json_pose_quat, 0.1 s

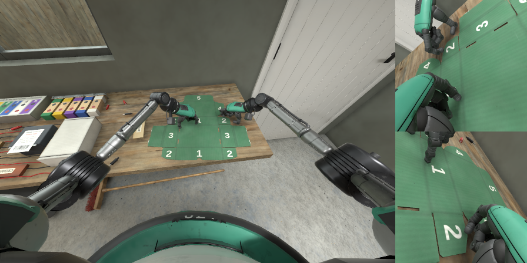R 592 -161 0, 7 7 -100, 57 81 10, 31, tips 15 15 108, 16 79 109, 6 44 74, -10 40 66, -21 39 60. L 541 56 17, 9 2 -100, -33 94 -1, 49, tips 15 -2 124, 14 -89 126, 6 -43 74, -10 -40 66, -22 -39 59. Base. Head 1 50. Camera 90 2 534, 62 1 -79, 2 -100 0
{"right": {"position": [0.592, -0.161, 0.000], "rotation": [0.020, 0.303, 0.952, 0.045], "gripper": 0.031, "thumb": [0.015, 0.015, 0.108], "index": [0.016, 0.079, 0.109], "middle": [0.006, 0.044, 0.074], "ring": [-0.010, 0.040, 0.066], "little": [-0.021, 0.039, 0.060]}, "left": {"position": [0.541, 0.056, 0.017], "rotation": [0.045, -0.168, 0.985, 0.004], "gripper": 0.049, "thumb": [0.015, -0.002, 0.124], "index": [0.014, -0.089, 0.126], "middle": [0.006, -0.043, 0.074], "ring": [-0.010, -0.040, 0.066], "little": [-0.022, -0.039, 0.059]}, "base": [0.000, 0.000, 0.000], "head": [0.016, 0.866]}

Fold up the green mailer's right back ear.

{"right": {"position": [0.593, -0.153, -0.003], "rotation": [0.018, 0.303, 0.952, 0.049], "gripper": 0.034, "thumb": [0.016, 0.012, 0.110], "index": [0.016, 0.079, 0.108], "little": [-0.021, 0.039, 0.059]}, "left": {"position": [0.542, 0.059, 0.000], "rotation": [0.037, -0.170, 0.984, 0.026], "gripper": 0.052, "thumb": [0.015, -0.001, 0.124], "index": [0.016, -0.094, 0.126], "little": [-0.021, -0.039, 0.060]}, "head": [0.017, 0.864]}
